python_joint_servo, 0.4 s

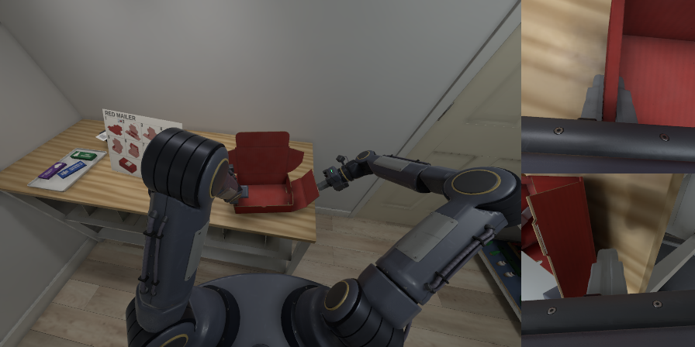R joints 41 43 29 86 5 64 -21, 490 -235 64, -3 71 -70, 3 -70 -71, 0. L joints -50 47 -41 118 -34 1 55, 491 103 27, 50 2 -87, 4 -100 0, 9. Torso joints 457. Base. Head 0 49. Camera 51 -2 668, 66 0 -75, 0 -100 0
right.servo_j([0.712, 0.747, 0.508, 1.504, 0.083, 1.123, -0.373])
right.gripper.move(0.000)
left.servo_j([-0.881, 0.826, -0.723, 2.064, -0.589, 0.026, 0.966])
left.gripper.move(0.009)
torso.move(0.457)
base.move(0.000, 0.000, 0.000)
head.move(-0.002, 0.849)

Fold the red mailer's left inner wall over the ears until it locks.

right.servo_j([0.712, 0.748, 0.507, 1.504, 0.083, 1.122, -0.373])
right.gripper.move(0.003)
left.servo_j([-0.879, 0.824, -0.725, 2.068, -0.590, 0.019, 0.964])
left.gripper.move(0.004)
